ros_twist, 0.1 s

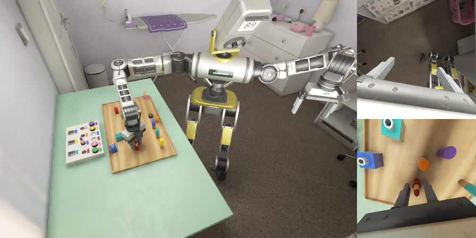R 398 -360 38, 0 0 -100, -90 44 0, 34. L 283 372 297, 0 0 -100, 0 -100 0, 110. Base. Camera 974 -52 781, -73 -13 -67, -19 98 3

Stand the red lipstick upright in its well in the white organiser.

right_twist: {linear: {x: 0.000, y: 0.000, z: 0.000}, angular: {x: 0.00, y: 0.00, z: 0.00}}
right_gripper: {position: 0.000}
left_twist: {linear: {x: 0.000, y: 0.000, z: 0.000}, angular: {x: 0.00, y: 0.00, z: 0.00}}
left_gripper: {position: 0.110}
cmd_vel: {linear: {x: 0.000, y: 0.000}, angular: {z: 0.00}}
